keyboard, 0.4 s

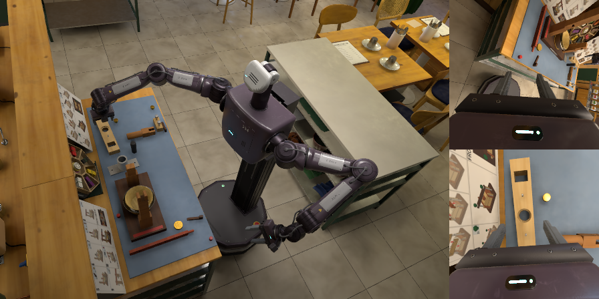R -487 1354 1172, -16 94 30, 88 0 48, 80. L 286 1279 532, -69 70 19, -48 -64 60, 52. Base. Camera 1490, 11 79 61, 99 -13 0

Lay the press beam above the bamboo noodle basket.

R> f6 w1
